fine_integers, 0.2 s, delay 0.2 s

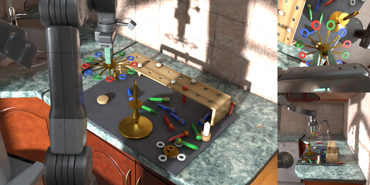R 538 106 249, 0 0 -100, -97 -26 0, 25. Base. Camera -538 -454 996, 74 30 -60, 38 -92 0
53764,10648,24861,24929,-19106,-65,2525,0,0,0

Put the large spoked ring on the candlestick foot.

49492,2817,28804,24905,-19102,-54,0,-1,1,-1
